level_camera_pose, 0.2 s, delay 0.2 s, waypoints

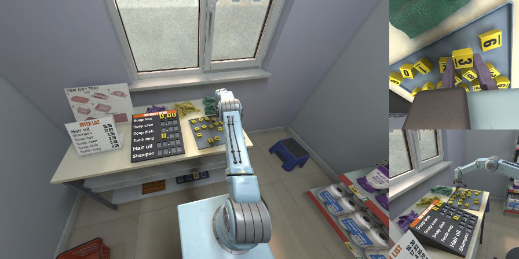R 184 672 809, 0 99 17, 100 0 3, 32. Camera 731, 0 73 69, 100 0 0
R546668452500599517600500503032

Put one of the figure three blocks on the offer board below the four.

R531658445496598518595498532000
